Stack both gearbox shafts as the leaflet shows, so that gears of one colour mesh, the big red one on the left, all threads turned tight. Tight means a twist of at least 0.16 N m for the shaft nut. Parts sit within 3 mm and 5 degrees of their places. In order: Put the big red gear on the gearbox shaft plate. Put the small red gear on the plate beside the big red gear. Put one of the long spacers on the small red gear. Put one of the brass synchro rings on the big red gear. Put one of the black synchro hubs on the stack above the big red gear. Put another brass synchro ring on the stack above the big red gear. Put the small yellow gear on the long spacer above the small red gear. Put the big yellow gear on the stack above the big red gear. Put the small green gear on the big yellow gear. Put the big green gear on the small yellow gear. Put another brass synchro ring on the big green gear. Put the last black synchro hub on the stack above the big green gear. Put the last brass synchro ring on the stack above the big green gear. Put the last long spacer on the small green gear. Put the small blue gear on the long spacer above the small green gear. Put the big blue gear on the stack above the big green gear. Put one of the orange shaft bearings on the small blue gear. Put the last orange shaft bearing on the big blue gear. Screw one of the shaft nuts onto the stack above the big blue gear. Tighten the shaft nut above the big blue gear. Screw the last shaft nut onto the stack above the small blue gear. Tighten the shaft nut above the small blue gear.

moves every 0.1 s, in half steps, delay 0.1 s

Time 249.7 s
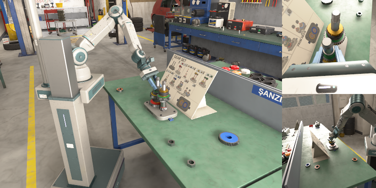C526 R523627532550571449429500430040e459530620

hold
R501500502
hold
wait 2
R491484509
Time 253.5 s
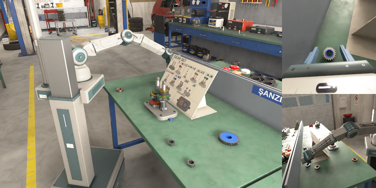C526 R578648623549571450429500430065e471570633

R500516500
R499532503
R501544502
R501544502
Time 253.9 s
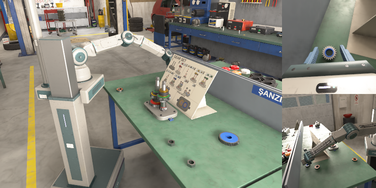C526 R578653624550571450429500430065e472574633

R499536498
R500522500
R500510500
hold
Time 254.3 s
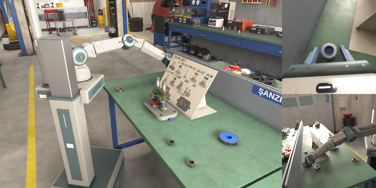C526 R578659624550571450429500430065e472578633

hold
R499498498500500500471
hold
hold
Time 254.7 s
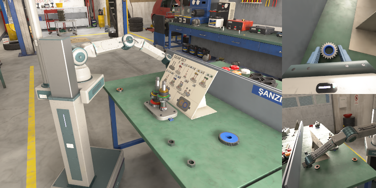C526 R578659624550571450429500430047e472578633

hold
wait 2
R498480501
R500456500
R500424500
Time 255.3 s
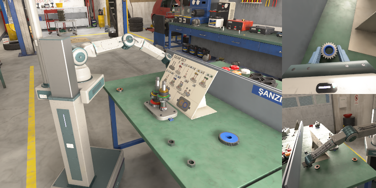C526 R578655624550571450429500430047e472575633

R499406498
R500390496
R498386490
R497386484
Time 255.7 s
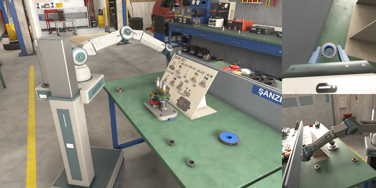C526 R578634623550571450429500430047e469560632

R497388479
R498390475
R497390469
R496392462
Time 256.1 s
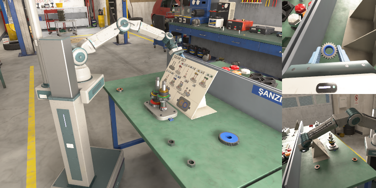C526 R577611617550571450429500430047e465546627

R494394457
R491398451
R491400445
R489406437
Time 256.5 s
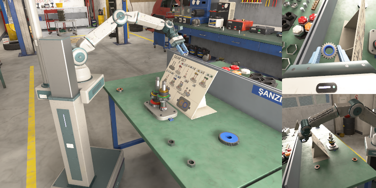C526 R575590607550571450429500430047e461533620

R487412431
R481418423e472448467
R478426418
R474434413
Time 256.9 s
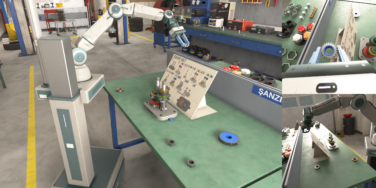C526 R572573592549571450429500430047e456522612

R472446407
R465458402
R460472400
R453488400
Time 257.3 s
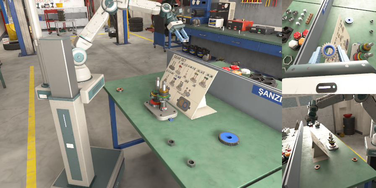C526 R565564572550571450429500430047e449512603

R449502400
R445518406
R441532412
R437548423
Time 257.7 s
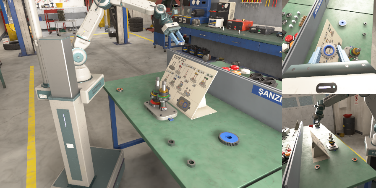C526 R554568552550571450429500430047e440505595

R434558431
R434566440
R433572449
R433580458
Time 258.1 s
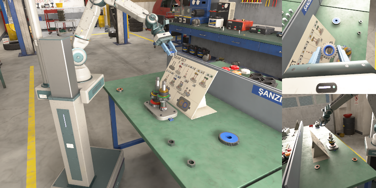C526 R540581539550571450429500430047e435502593

R433582467
R437580476
R444574483
R455562487
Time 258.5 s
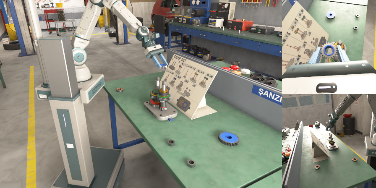C526 R527598533550571450429500430047e437504598

R466544493
R480522496
R493508499
hold
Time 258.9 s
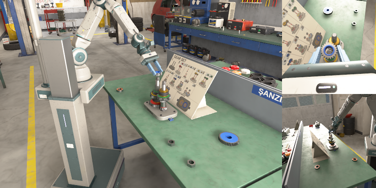C526 R523604532549571450429500430047e440507603

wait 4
R500500500
hold
R500500500
hold
hold
R500512500
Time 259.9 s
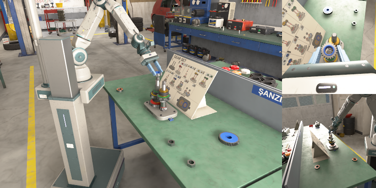C526 R523604532549571450429500430047e440507603

R500524500
R500532500
R501532502
R498534501
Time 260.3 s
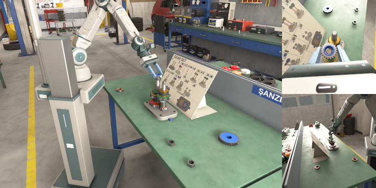C526 R523609532549571450429500430047e445511607

R500534500
R500536500
R500536500
R498528501
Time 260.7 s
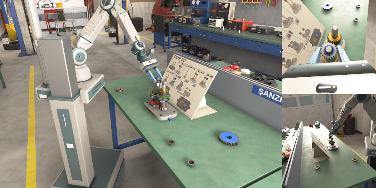C526 R523617532549571450429500430047e451518611

R498518501
R498510501
hold
R500502500
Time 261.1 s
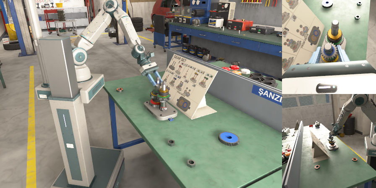C526 R523620532550571450429500430047e453520613

hold
R500502500500500500510
hold
R500500500
hold
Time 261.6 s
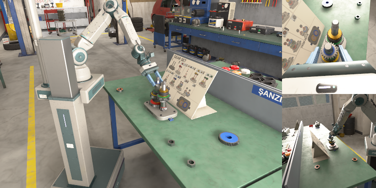C526 R523620533550571450429500430057e453520613

hold
hold
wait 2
R496480502
R495458504
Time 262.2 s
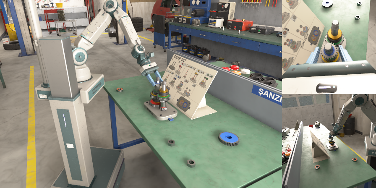C526 R523620532550571450429500430057e452519613

R494428507
R495406504
R502396499
R506400493e425442435
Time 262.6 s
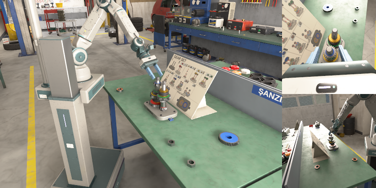C526 R522604534550571450429500430057e437505602

R507422492e446462452
R505448498e465478470
R502474499e482490484
Re494498496
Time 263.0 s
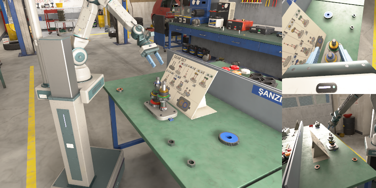C526 R523590533549571450429500430057e428499595

hold
hold
R500500500 B500500500
B496500500
